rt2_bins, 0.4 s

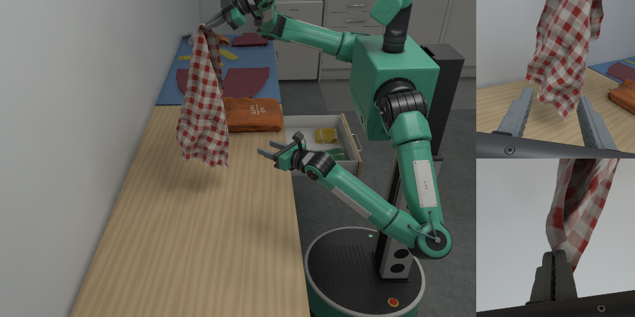R 683 2 1474, 86 -9 -50, -22 82 -53, 2. L 493 247 1140, 73 -67 -10, -68 -73 0, 51. Base. Camera 548 1412 1896, 3 -82 -57, -100 -2 -3

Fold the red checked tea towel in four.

0 128 126 128 172 127 105 255 129 128 131 124 124 128 137 128 128 128
